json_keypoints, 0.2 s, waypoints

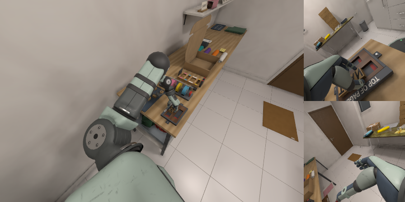R 460 -226 385, 68 65 -33, 61 -75 -24, 81, tips 13 -10 103, 18 89 104, 3 90 105, -11 90 102. L 461 266 31, -18 -4 -98, -20 98 -1, 20, tips 12 -17 104, 12 -61 105, 6 -38 53, -8 -37 47. Base. Head 49 51. Camera 103 57 621, 40 47 -78, 76 -65 0
{"right": {"points": [378.2, -305.1, 424.3, 429.2, -188.5, 397.1, 490.4, -264.5, 372.6], "thumb": [12.5, -10.3, 103.3], "index": [17.8, 89.0, 104.3], "middle": [3.3, 89.6, 105.3], "ring": [-10.6, 89.9, 102.2]}, "left": {"points": [482.5, 270.9, 148.7, 456.8, 285.2, 30.6, 464.8, 245.8, 30.9], "thumb": [12.3, -16.7, 104.4], "index": [12.3, -61.5, 105.2], "middle": [5.6, -37.5, 53.0], "ring": [-8.2, -36.5, 47.1]}, "base": [0.0, 0.0, 0.000], "head": [0.864, 0.898]}

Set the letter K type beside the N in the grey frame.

{"right": {"points": [378.0, -305.0, 424.3, 429.0, -188.4, 397.2, 490.3, -264.3, 372.7]}, "left": {"points": [482.4, 271.1, 148.7, 456.2, 286.5, 30.7, 465.1, 244.5, 31.0], "thumb": [12.4, -14.4, 104.3], "index": [12.3, -63.2, 105.2], "middle": [5.6, -37.0, 56.0], "ring": [-8.2, -35.5, 49.6]}, "base": [0.1, -0.1, 0.000], "head": [0.856, 0.896]}
